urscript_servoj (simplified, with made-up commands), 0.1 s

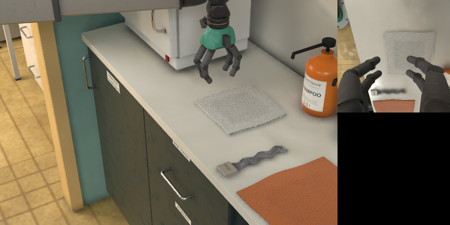R joints -67 269 288 0 -90 -23, 457 953 1034, 0 0 -100, 1 100 0, 58, tips 18 -37 147, 18 37 147, -18 37 147, -18 -37 147. Torso joints 950. Camera 1621 211 1855, -74 37 -57, 47 88 -4
servoj([-1.1675, 0.269, 0.288, -0.0011, -1.5701, -0.3930])
rq_move(137)
set_thumb([0.018, -0.037, 0.147])
set_index([0.018, 0.037, 0.147])
set_middle([-0.018, 0.037, 0.147])
set_ring([-0.018, -0.037, 0.147])
set_torso([0.950])

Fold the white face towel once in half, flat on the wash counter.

rq_move(136)
set_index([0.018, 0.038, 0.147])
set_middle([-0.018, 0.038, 0.147])
set_ring([-0.018, -0.038, 0.147])
set_torso([0.921])
